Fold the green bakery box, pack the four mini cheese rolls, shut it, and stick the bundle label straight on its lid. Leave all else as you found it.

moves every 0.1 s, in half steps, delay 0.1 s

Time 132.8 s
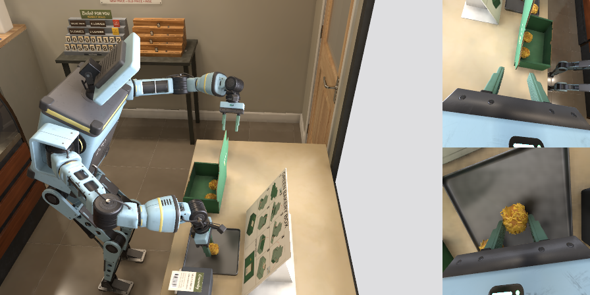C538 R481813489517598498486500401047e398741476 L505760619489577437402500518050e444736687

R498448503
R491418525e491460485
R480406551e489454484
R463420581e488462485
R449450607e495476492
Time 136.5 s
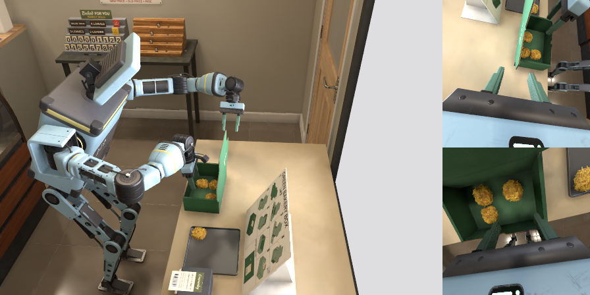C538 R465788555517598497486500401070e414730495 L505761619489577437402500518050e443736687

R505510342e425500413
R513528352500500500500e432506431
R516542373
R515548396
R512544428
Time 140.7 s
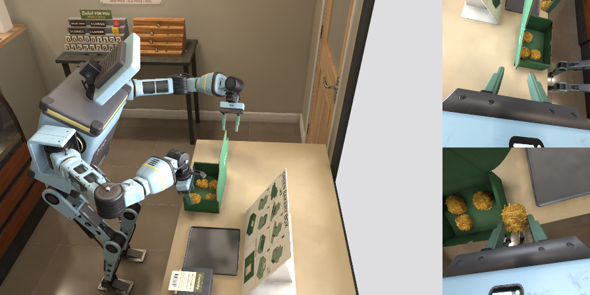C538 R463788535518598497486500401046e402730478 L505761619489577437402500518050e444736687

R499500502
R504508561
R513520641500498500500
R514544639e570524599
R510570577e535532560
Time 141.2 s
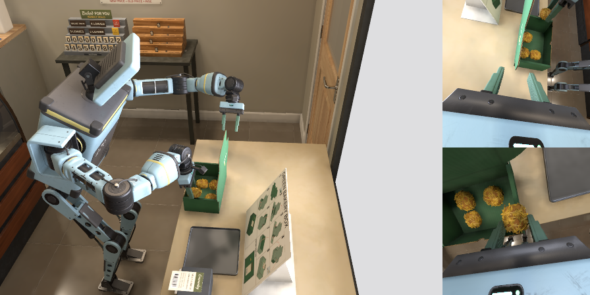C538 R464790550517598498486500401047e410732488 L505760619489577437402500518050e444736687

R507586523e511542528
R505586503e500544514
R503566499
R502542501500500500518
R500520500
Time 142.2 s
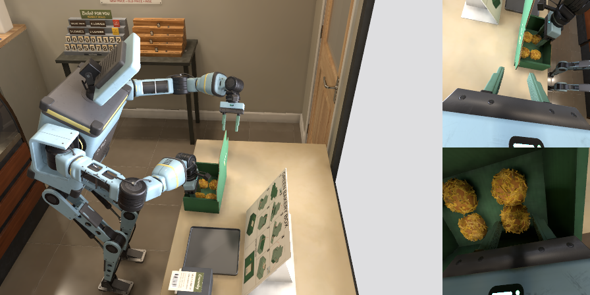C538 R466813560517598498487500401065e414743498 L505761619489577437402500518050e444736687

R497456501
R492426495
R488404485500498500495e494446472
R491396461504486498500e477442450
R494400437508472498490e458452431
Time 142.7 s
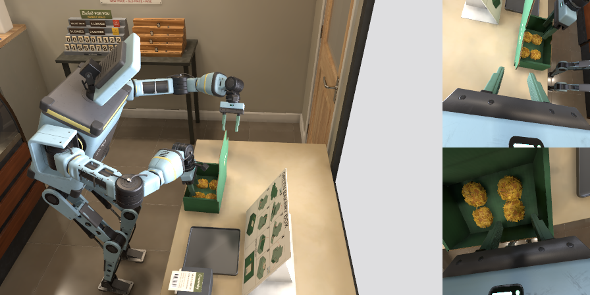C538 R464795558518598498489501401060e414736495 L505761619489577437402500518050e444736687

R507414405514458497500e437466416
R519426387518446495500e429478418
R529438398516440489500
R533448424516436482500
R536458442517434477500
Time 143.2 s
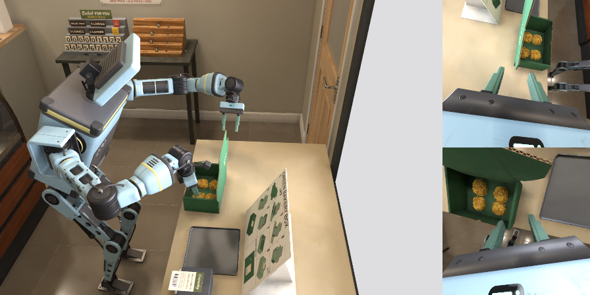C538 R469774533519596521534513407050e398727475 L505761619489577437402500518050e444736687

R537460448517434473500
R539464453516434470500
R540468459516434470500
R545474467515434472500e526506523
R545480474515436472500e540504537
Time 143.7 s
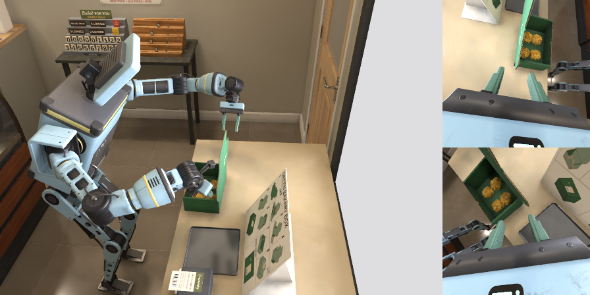C538 R479764520518585549585512448050e395731472 L505761619489577437402500518050e444736687

R539488482514444474500e548502544
R534496488511456479500
R520498494506476487500
R508500498500492496500
R501500498
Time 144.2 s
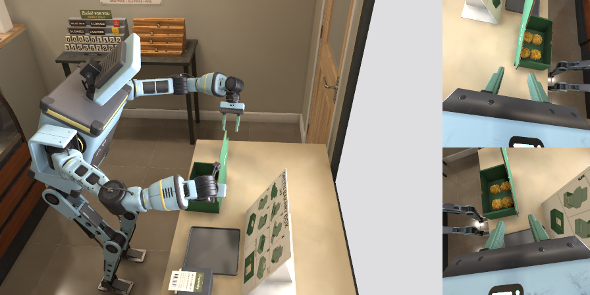C538 R487762517509576564599500486050e405731482 L505761619489577437402500518050e444736687

hold
R500502500 L500502500
R501514510 L496514491
R502528523 L493526481500498500500
R507542535 L490540470500496500500
R507548542 L489548465500496500500
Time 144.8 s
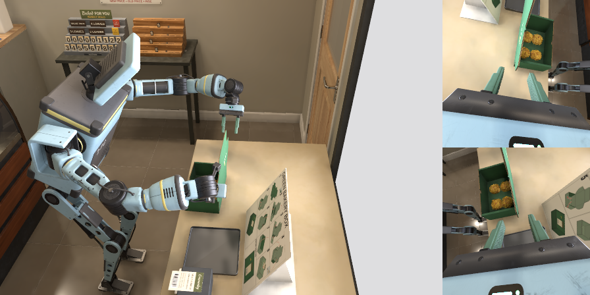C538 R488765519509577564599500486050e406732483 L504763617489577437402500517050e443738687

R506546539 L488546466500496500500
R505536529 L491536473
R502520515 L495520485
R501506506
hold
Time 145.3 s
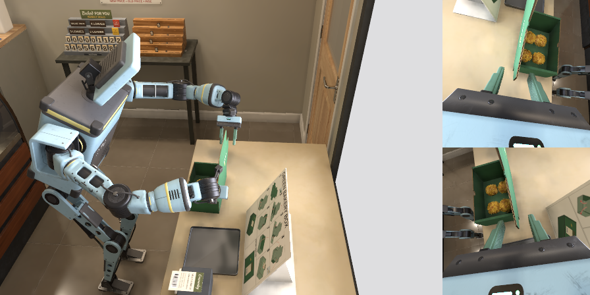C538 R489775528509577564599500486050e407738485 L502774609491577437401500515050e443744686

R500500500500500500460 L499502502500500500460
R498500499500500500460 L499502502500500500460
R498500499500500500460 L500500500500500500460
R500500500500500500473 L500498500500500500467
hold
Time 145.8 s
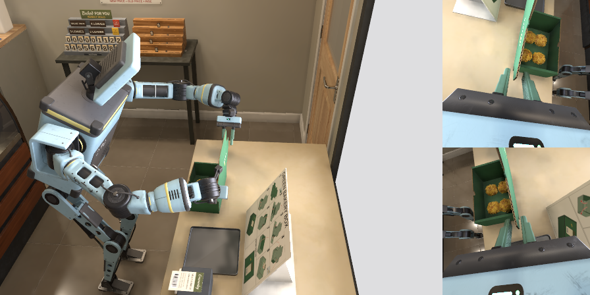C538 R489775528509577564599500486013e407738485 L502774610491577437401500515019e443744686

hold
hold
L500500500
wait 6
R494500501500516500500 L491500499499484502500
R486500503500534500500e452506449 L483500501499466502500
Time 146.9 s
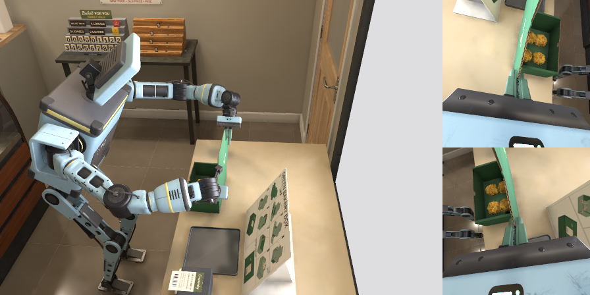C538 R489775528510577563599500485002e407738485 L502774610492577436401501513002e443744686

R476500508500548500500e436502436 L475500498500450500500
R474500512500558500500 L473500497499442502500
R474500515499562502500 L473500495499440502500e475492551
R476502516501560503500 L474500493501440503500e484492533
R479502518502558501500 L476502490501442503500e491512511
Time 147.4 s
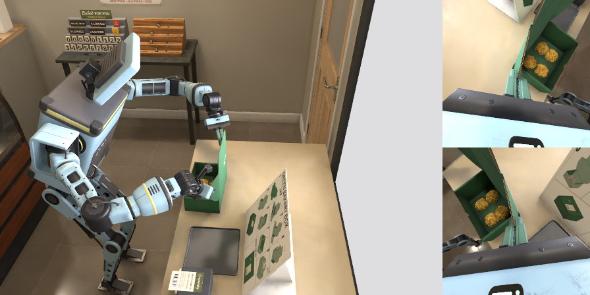C538 R483775531540577550579499439002e392738471 L495774609524576440407501464002e435745701

R481504519502556501500e485504490 L480502487499442502500e499522494
R483506523502556501500e498530503 L479504484499442502500
R485506524502558501500e511542516 L481504481498440499500
R487510528502562497500 L481504478498436496500
R489512529501564494500 L482506477494436494500
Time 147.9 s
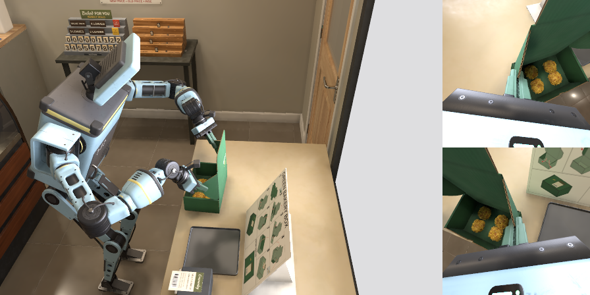C538 R478775536563574522535498406003e388742469 L489774604554575461440502420003e435749699

R490516527505562489500 L482510477493438489500
R490520527506558483500 L482512477489442484500
R486526522504552474500 L479518480485448474500
R484534518503544464500 L478524486485458464500
R480542509502528456500e492560528 L477532495485472455500e483546475
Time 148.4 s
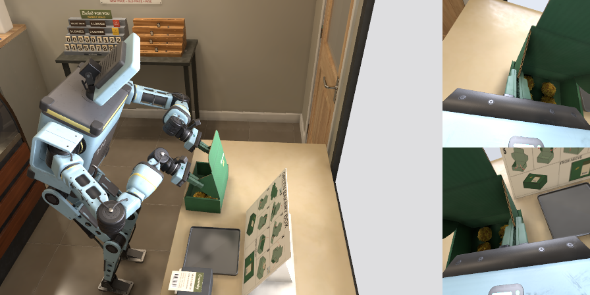C538 R474778544580558486483501401003e397753480 L483777598580559491490499401003e439759680

R478548501496512450500e471554505 L476538504490490449500e477540502
R480548494492502452500e462550497 L480538509494500449500e476536516
R484542492491498459500e465544499 L485534509495502455500e477532514
R491532492492500471500e476530501 L493524507497502467500
R495520492497502486500
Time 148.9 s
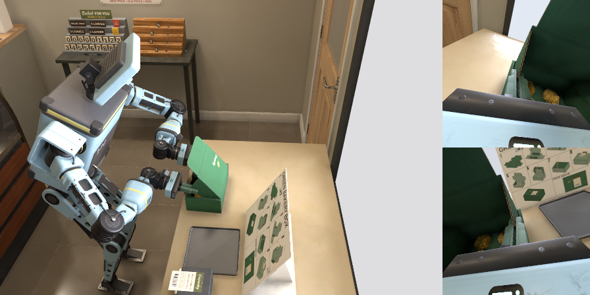C538 R468787546597517482481506402003e391767483 L477787598598519491492494400003e434770679

R500510493 L502502504
L502500504498498499500
hold
L503498502
L503498502500498500528
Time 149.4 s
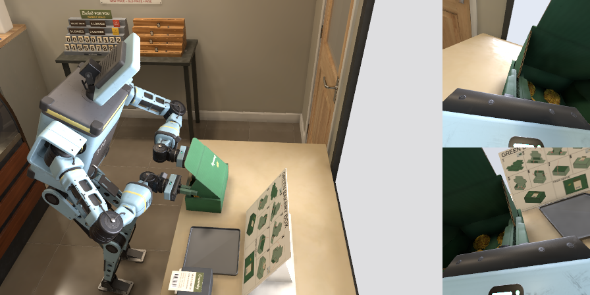C538 R468788546598513483482506402003e389769483 L476788599599514491492494401003e433771680

hold
R501506494501504503500
hold
hold
hold
L486500503500502500500
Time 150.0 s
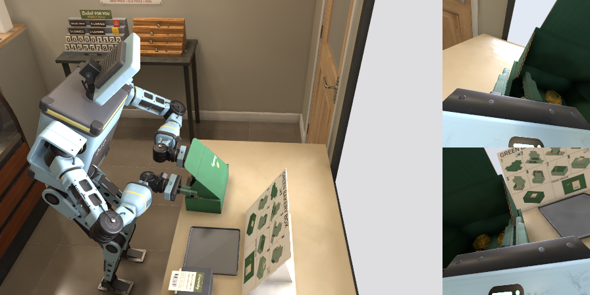C538 R468788546597513481481506402002e389769483 L477787599599514492493494400031e433771680

L452498508503504499500
L432494511503504499500e490510508
L435488513503504499500e494506506
R502506497 L461478532497502505500e495494530
R500506496498500503500 L500464568483498515500e490472576
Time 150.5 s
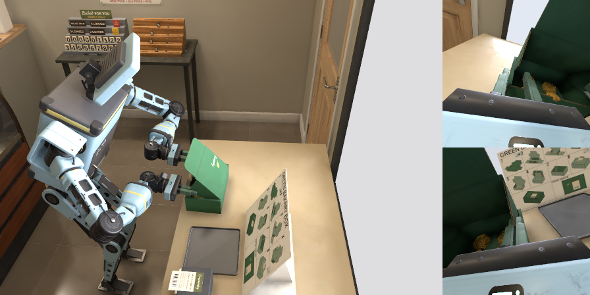C538 R468788546597513481481506402002e389769483 L465786601598514489489496401031e431773681

R501504494498498503500 L534452578469492527500e489456592
R501504494495496504500 L553450547453488537500e497458562
R501506494495496504500 L561448512444486545500e505466529
R501506494496496502500 L563444497440486550500e509468515
R500506496 L554442496440486550500e511470509
